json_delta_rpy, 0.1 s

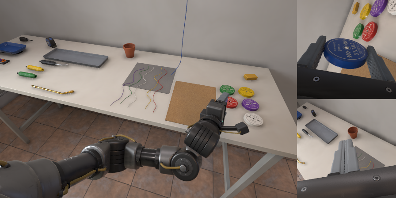R 750 94 454, 58 70 -41, 77 -64 0, 0. L 587 -127 112, 92 -37 -14, -21 -17 -96, 69. Camera 130 23 515, 70 21 -69, 28 -96 0

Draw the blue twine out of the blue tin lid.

{"left": {"grip": 0.55}}
